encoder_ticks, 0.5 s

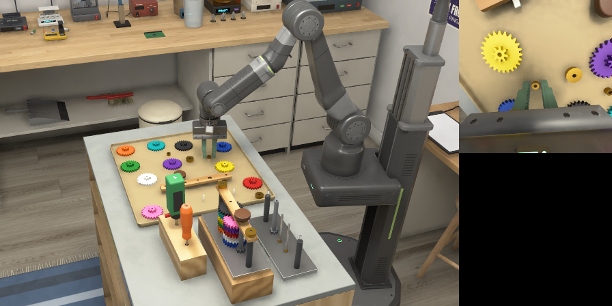R joints -10 37 90 0 54 -79, 517 17 21, 0 0 -100, 100 -1 0, 20. Torso joints 393. Base. Camera 676 1633 1084, -12 -83 -55, -99 12 3
1936,2468,3072,2050,2664,1144,20,393,0,0,2048

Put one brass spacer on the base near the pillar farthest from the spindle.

1934,2453,3064,2050,2688,1147,0,393,0,0,2048
